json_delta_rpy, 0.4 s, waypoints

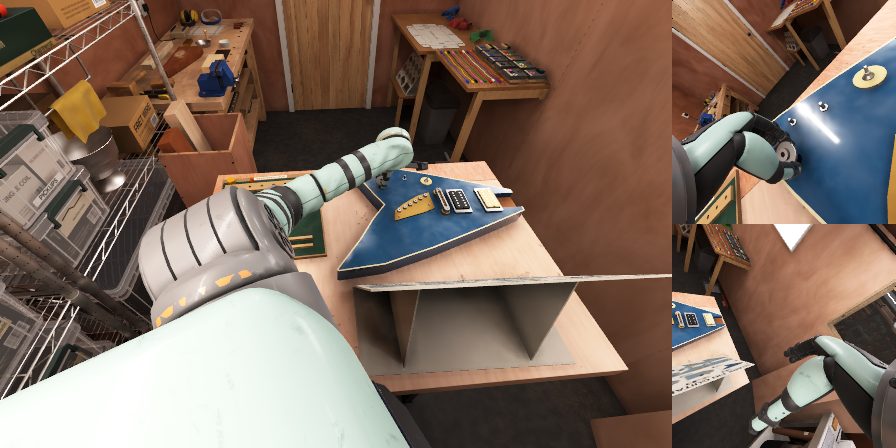R 340 38 574, 0 0 -100, 100 0 0, 81, tips 13 -10 103, 18 89 104, 3 90 105. L 461 557 61, 0 0 -100, -42 -91 1, 18, tips 13 -23 105, 21 -53 105, 5 -53 105. Base. Head 60 49. Camera 32 71 605, 32 57 -75, 87 -50 0

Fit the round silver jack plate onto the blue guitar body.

{"right": {"position": {"x": 0.0, "y": -0.2, "z": 0.1}, "thumb": {"thumb_x": 0.0, "thumb_y": 0.1, "thumb_z": 0.0}}, "left": {"position": {"x": -0.1, "y": 0.1, "z": -4.2}, "grip": 0.03, "thumb": {"thumb_x": 0.3, "thumb_y": -7.1, "thumb_z": -1.4}, "index": {"index_x": -0.5, "index_y": 2.9, "index_z": -0.8}, "middle": {"middle_x": -0.1, "middle_y": 3.3, "middle_z": -1.9}}, "head": {"pan": -0.1, "tilt": -0.1}}
